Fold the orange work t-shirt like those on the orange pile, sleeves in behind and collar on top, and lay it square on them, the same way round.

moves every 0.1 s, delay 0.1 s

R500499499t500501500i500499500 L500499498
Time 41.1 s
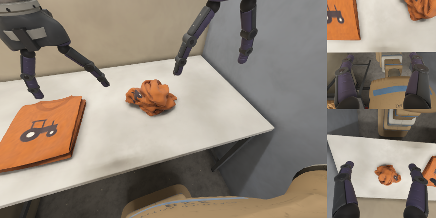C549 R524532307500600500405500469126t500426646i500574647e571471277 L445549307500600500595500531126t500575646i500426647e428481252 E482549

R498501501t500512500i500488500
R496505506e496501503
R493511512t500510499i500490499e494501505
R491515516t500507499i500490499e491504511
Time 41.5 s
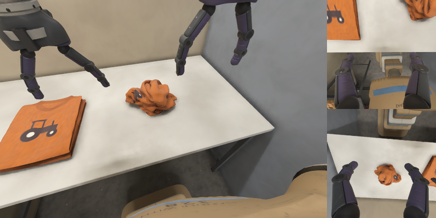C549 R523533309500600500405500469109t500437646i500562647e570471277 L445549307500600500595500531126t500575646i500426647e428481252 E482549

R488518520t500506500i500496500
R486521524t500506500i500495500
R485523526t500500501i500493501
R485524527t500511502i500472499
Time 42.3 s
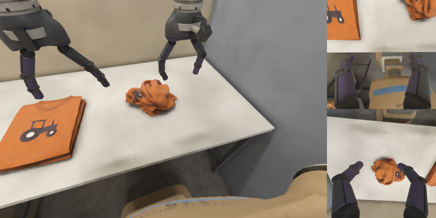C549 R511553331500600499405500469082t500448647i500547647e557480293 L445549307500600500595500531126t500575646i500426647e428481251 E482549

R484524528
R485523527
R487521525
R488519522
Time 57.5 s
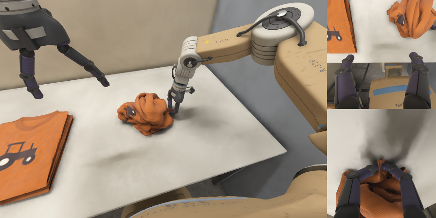C549 R509620349481598495531501405001t500489643i500507643e562526323 L445548307500600500595500531126t500575646i500426647e428481251 E482549

R508478501500503506500 L495499495505503498500t500483504i500526505
R510472501500503507500t500524487i500467477 L494498495506504498500t500498499i500502499
R512466501500504509500t500518491i500473484 L492498494508505498500i500497497
R513462502500505510500t500512495i500481491 L491498494509506498500t500504497i500492496
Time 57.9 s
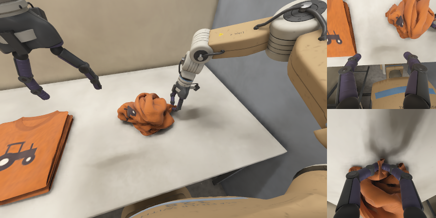C549 R512612350473596496527503404001t500489643i500507643e572522322 L443548306502600506596497527100t500561649i500444651e420480248 E482549

R512458502500506511500t500511496i500483492 L490499493510507497500t500498500i500504500
R510458501500506511500t500512495 L490499493511507497500t500482502i500528501
R507458500500505511500i500482491 L490500492511507497500t500494500i500503500
R504457499499506512500t500517492i500477487 L489500492511507496500i500499499
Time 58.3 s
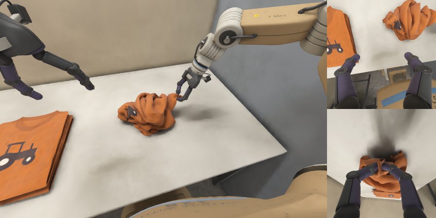C549 R517595351459591499518507402002t500488644i500507644e588518317 L440548304507598520598490516098t500559647i500445648e406481241 E482549

R500458498499506512500t500520490i500473484e521493488 L489500493512508496500i500490498
R498458497499506511500t500523488i500469480 L488501493512508496500
R497457496499506511500t500526485i500465476 L488501492512508497500
R496458496498506512500t500529482i500462471 L488501492512508497500
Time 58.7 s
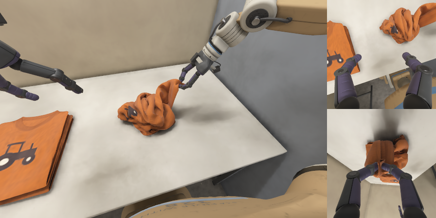C549 R517577351444583503508509401001t500488644i500506644e599515312 L435549302515592535599483503098t500558646i500443647e391485232 E482549

R496458497498506512500t500530481i500461469 L489501493513509496500
R496459496499506512500 L489502493513508496500
R495457496499506512500 L488502492513508496500
R496458496499506512500 L489501492512508497500
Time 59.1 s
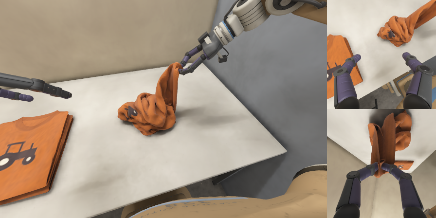C549 R515560350431572507497507400001t500489644i500506644e606515307 L431549300524583550597479487099t500558646i500442647e378494222 E482549

R496459496499506512500i500461470 L489501493512508497500
R496459497499505512500e507497493 L489502494512508497500
R495459497499505511500 L489502494512508497500
R494458496499504510500 L489502493512508496500t500496500i500504500
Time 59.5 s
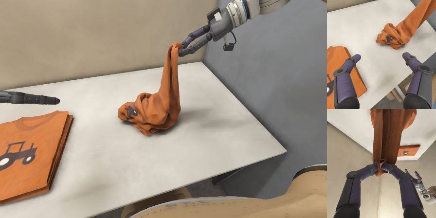C549 R513542349420559512488504401001t500488644i500506643e611514304 L426550298534572560594479472099t500558646i500442647e368507212 E482549

R493459495500504509500 L491501494512508496500t500489500i500512501
R492459494500503509500 L492501494512508497500t500496500i500504500
R491460494500502508500 L492501495511507497500t500490500i500515500
R491461494501501507500 L493502495511507497500t500503500i500497500
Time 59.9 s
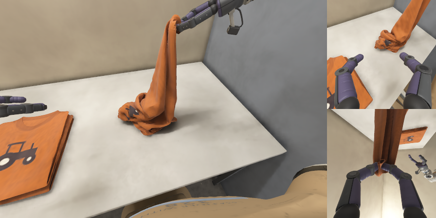C549 R510525348414548517482502402001t500488644i500506643e612513302 L423551296545558567588481458084t500551646i500450647e363522202 E482549

R491461494501501506500 L494502495511508497500
R490461494501501506500 L494502495511508497500i500493499
R490460494501501507500e492488499 L494501495511507497500i500497499
R490462494501501507500e492487498 L494501495511507497500
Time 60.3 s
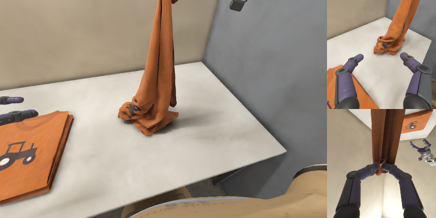C549 R506508346410540518480501402001t500488644i500506643e609508303 L420552294555545570582485445088t500553646i500448647e362534194 E482549

R491461494501501507500 L495501496511507497500
R492463495501501506500 L496501497507505498500
R495477496e494494500 L499499498503502499500e501499497
R499491498
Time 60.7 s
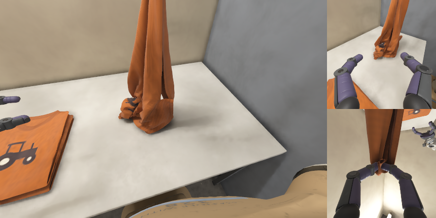C549 R502492344407531520479500402001t500488644i500506643e605503302 L418553293563533570576490436090t500553646i500447647e364541188 E482549

L502499499
R502499499500500501500e499501501 Le500494501
hold
hold
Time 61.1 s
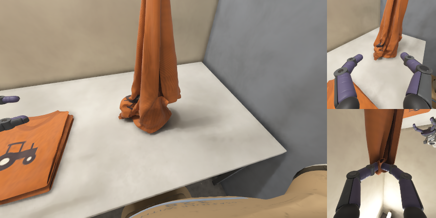C549 R501490344407530520479500402001t500488644i500506643e604502302 L417552293563532571576491436090t500553646i500447647e364540187 E482549

Le500497501
hold
Re500500500 Le500493500
hold
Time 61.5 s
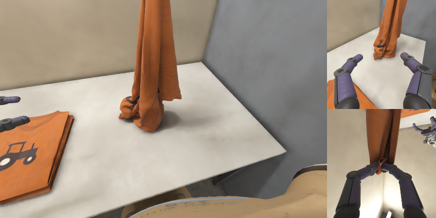C549 R501491344407530520479500402001t500488644i500506643e605502302 L417553293563532570576491436090t500553646i500447647e364539187 E482549

Re499500499 Le500493501
hold
Le501495500
Le501493500
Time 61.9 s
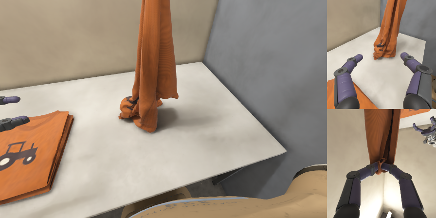C549 R501490344407530520479500402001t500488644i500506643e605502301 L417553293563532570576490436090t500553646i500447647e364536187 E482549

Le501491500
Le501490500
Le501490500
Le501490500
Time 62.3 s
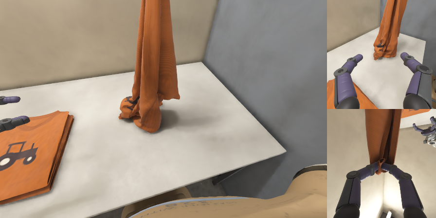C549 R501490344407530520479500402001t500488644i500506643e605502301 L417553293563532570576490436090t500553646i500447647e364532186 E482549

Le502484500
Le504477502
Le505474503
Le507470505
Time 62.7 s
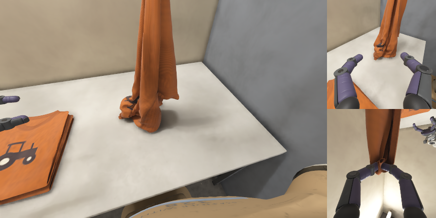C549 R501490344407530520479500402001t500488644i500506643e605502301 L417552293563532570576490436090t500553646i500447647e366524186 E482549

Le508469507
R501497499 Le510467511
R499491498501500501500 L499500498503502498500e512463520
R497485497501501503500 L496501497506504497500e514459533
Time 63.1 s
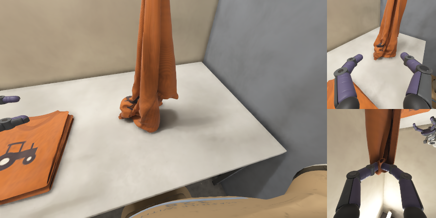C549 R501490344407530520479500402001t500488644i500506643e605502301 L418552293563532570576490436090t500553646i500447647e370511188 E482549

R496481497500501503500 L493502498508504498500e519456556
R496480496500500503500 L495501497508504498500e524462579
R495477496501500504500 L497500497508505498500e520482584
R495475496501501504500 L498499497509506498500e510504568
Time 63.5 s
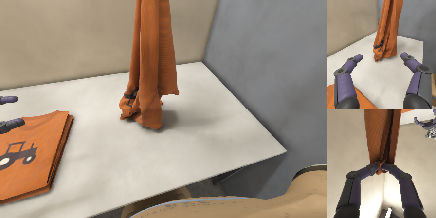C549 R499483343406526520479500402001t500488644i500505643e602499301 L415553292568524569572494431090t500553646i500447647e378492211 E482549

R495478495501501504500 L498499496508505498500e499513537
R496482495 L497498495506504498500e493513513
R498489496
R500495498500500501500 L499499498501501499500
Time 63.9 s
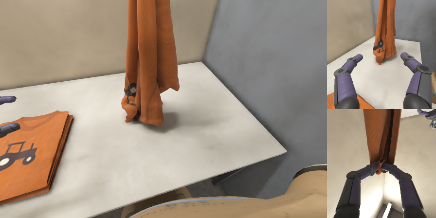C549 R497475341405521522478500402001t500488644i500505643e600496300 L415553291573516566567500426090t500553646i500447647e380494228 E482549

hold
hold
L501498499
hold
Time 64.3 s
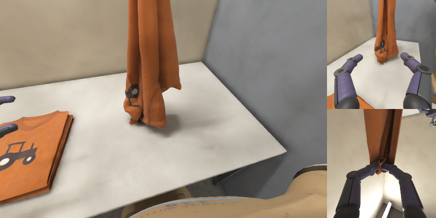C549 R497474341405521522478499402001t500488644i500505643e599496300 L414553291574515565566500425090t500553646i500447647e379495228 E482549

R501499498
R502500498
hold
hold
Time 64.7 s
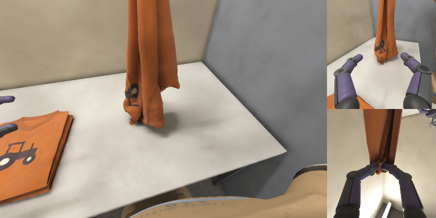C549 R497474341405521522478499402001t500488644i500505643e600496300 L414553291574515565566500425090t500553646i500447647e379495228 E482549

hold
hold
hold
hold
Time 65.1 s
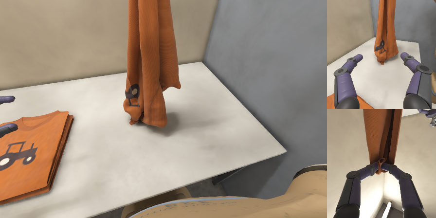C549 R497474341405521522478499402001t500488644i500505643e600496300 L414553291574515565566500425090t500553646i500447647e379495228 E482549

hold
hold
hold
hold
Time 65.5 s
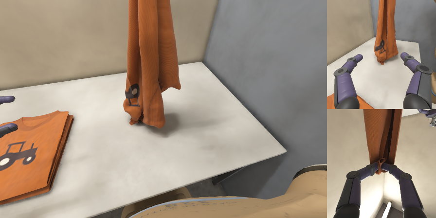C549 R497474341405521522478499402001t500488644i500505643e600496300 L414553291574515565566500425090t500553646i500447647e379495228 E482549

hold
hold
hold
hold
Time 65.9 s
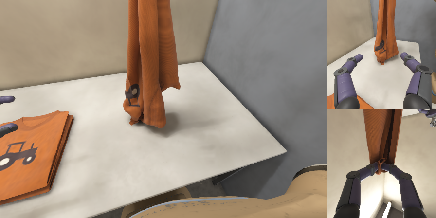C549 R497474341405521522478499402001t500488644i500505643e600496300 L414553291574515565566500425090t500553646i500447647e379495228 E482549

hold
hold
hold
hold
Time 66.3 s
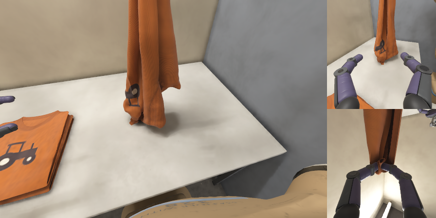C549 R497474341405521522478499402001t500488644i500505643e600496300 L414553291574515565566500425090t500553646i500447647e379495228 E482549

hold
R501498499
R501495498 L501496499
R501491498e495496505 L501491498e500494500
R501487498e495493507 L501486498e500489500
R501483499e496488506 L501483499e499486501
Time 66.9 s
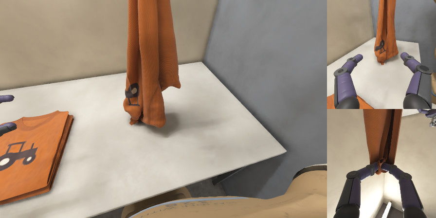C549 R497473341405521522478499402001t500488644i500505643e599496301 L414552291574515565566500425090t500553646i500447647e379494227 E482549

R501480499e496484504 L501481499501500500500e499483501
R501477498e495480503 L501476499e500479499
R501473498e494477502 L501472499e502476498
R501473498e493478502 L501474499e502477500
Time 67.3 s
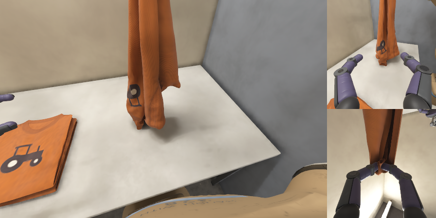C549 R497473342405521522478499402001t500488644i500505643e597497303 L414552291574515565566500425090t500553646i500447647e379495228 E482549

R501475499e495479502 L501478500500499500500e501479501
R501478499e497480502 L501480500e499481499
R501479499e497481502 L501479499e498481497
R501477499e497480502 L501477499e498480496
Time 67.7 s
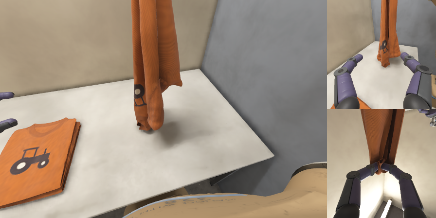C549 R496472343405521522478499402001t500488644i500505643e596497304 L414552293574515566567500426090t500553646i500447647e379494228 E482549

R501476499e497479502 L501477499e498480496
R501477498e497479501 L501477499e498479496
R501478498e497480502 L501478498e498480497
R501478499e497480502 L501478498e499480498
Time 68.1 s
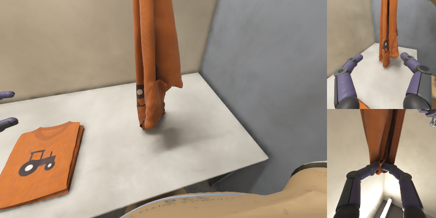C549 R496472343405521522478499402001t500488644i500505643e595498305 L414551293574515566567500426090t500553646i500447647e379494226 E482549

R501477499e497479502 L501478499e499480498
R501479499e498480502 L501479499e498481499
R501478499e497480502 L501477499e499480498
R501477499e497480502 L501477499e499480498
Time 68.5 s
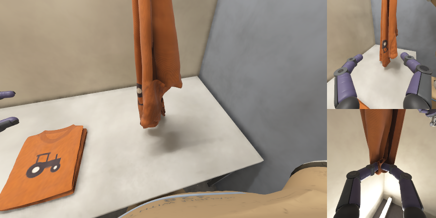C549 R496472344405521522478499402001t500488644i500505643e594498306 L414552294574515566567500426090t500553646i500447647e378495225 E482549

R501479498e498481502 L501479499e499481499
R501477498e497479501 L501477499e499480499
R501479499e497480502 L501478498e499481500
R501477499e497479502 L501477498e499480500
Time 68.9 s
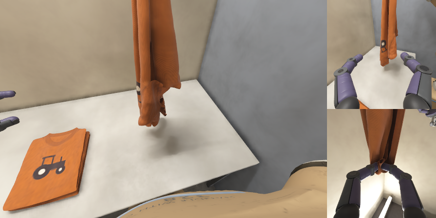C549 R496472344405521522478499403001t500488644i500505643e593498307 L414552294574515566567500426090t500553646i500447647e378495224 E482549

R501478498e497480502 L501478499e499480500
R501477498e497480502 L501477499e499480500
R501479499e498480502 L501479499e499481500
R501478499e497480502 L501478499e499480500
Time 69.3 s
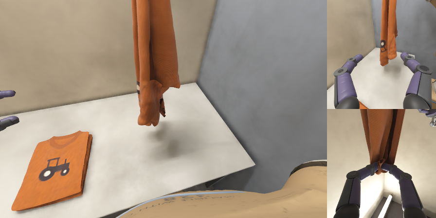C549 R496472344405521522478499402001t500488644i500505643e593499307 L414552294574515566567500426090t500553646i500447647e377495224 E482549

R502477498e497479502 L501477499e499479501
R502477498e497480502 L501478498e499480501
R501478498e497480502 L501478498e499480501
R501478499e496480502 L501478499e499480501
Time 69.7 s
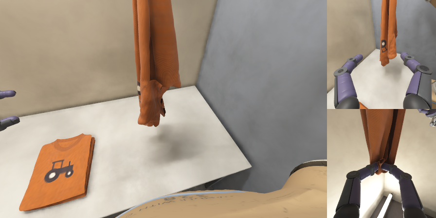C549 R496472344405521522478499403001t500488644i500505643e592499308 L414552294574515566567500426090t500553646i500447647e377495224 E482549

R501478499e497480503 L501478499e499480501
R501482499e499483504 L501482499e498482503
R502487498e500488504 L501487498e497487504
R502490498e498493503 L501490499e499492502
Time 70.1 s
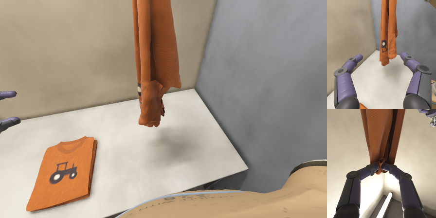C549 R496473345405521522478500403001t500488644i500505643e592500309 L413553294574515566567500426090t500553646i500447647e377496224 E482549

Re496497502 Le500497501
hold
hold
hold
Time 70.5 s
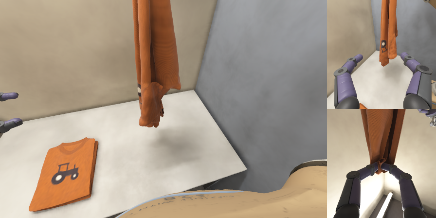C549 R496474344405521522478499403001t500488644i500505643e591502310 L413554294574515566567500426090t500553646i500447647e376496224 E482549

hold
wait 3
L501498498
hold
hold
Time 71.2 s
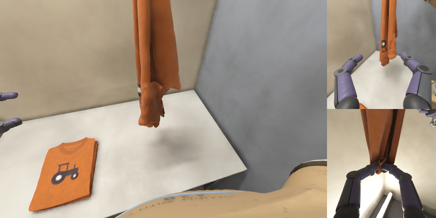C549 R496474344405521522478499403001t500488644i500505643e591501310 L413553294574515566567500426090t500553646i500447647e377496224 E482549

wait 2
L499497499500499500500
L495495499500498500500
L491493500501496501500e497500489
L487491500502495501500e496500485
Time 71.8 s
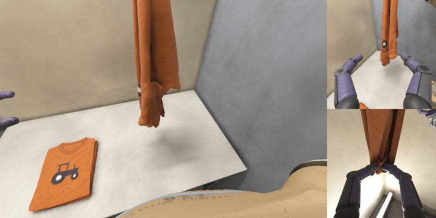C549 R496474344405521522478499403001t500488644i500505643e591501310 L412552294572515568568500427090t500553646i500447647e377496223 E482549

L483489499502493500500e495501480
L480488499503492499500e495503477
L477487499503491499500e494505474
L474485499503490498500e494506470
